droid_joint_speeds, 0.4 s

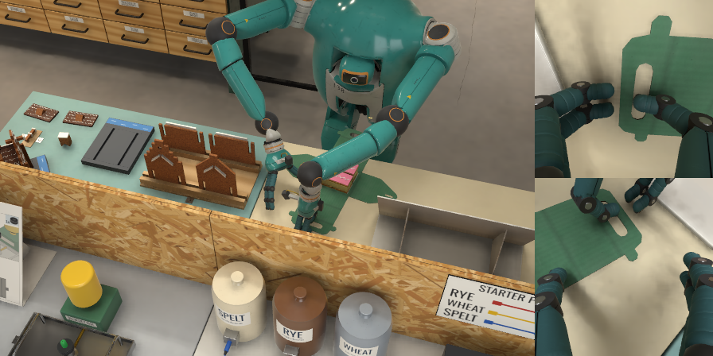R joints 110 51 -119 103 -139 14 -31, 557 -45 885, 45 51 -74, 83 -53 14, 126, tips 0 -75 145, 12 74 147, -12 74 147. L joints 91 14 -56 32 68 -87 33, 621 43 859, 1 0 -100, -100 3 -1, 19, tips 0 18 129, 12 -18 131, -12 -18 131. Torso joints 467. Base. Camera 1727 475 2454, -58 -30 -76, -42 91 -3

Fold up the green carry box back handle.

[-0.07, -0.02, 0.04, -0.03, -0.04, 0.02, 0.00, 0.00, 0.000, 0.000, 0.000, 0.000, 0.000, 0.000, 0.000, 0.000, 0.000, -0.02, -0.03, 0.00, -0.06, -0.02, 0.05, -0.02, 0.85, 0.000, 0.000, 0.000, 0.000, 0.000, 0.000, 0.000, 0.000, 0.000, 0.000, 0.000, 0.000, 0.000]
